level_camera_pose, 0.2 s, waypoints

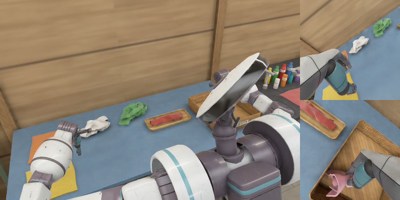R 439 995 1359, 23 79 -56, -30 61 73, 1, tips 14 39 154, 30 56 153, 8 63 156. L -442 931 973, 0 100 0, 38 0 -92, 60, tips 21 -18 153, 30 -98 154, 6 -98 155. Base. Camera 1898, -2 55 84, 100 4 0
R610749590523579444470561573001t500500500i500500500m500500500 L389733493500600500538500408060t500500500i500500500m500500500 B500500500

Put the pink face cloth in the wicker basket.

R609752593524579443470562573000t511541484i498484492m499486493
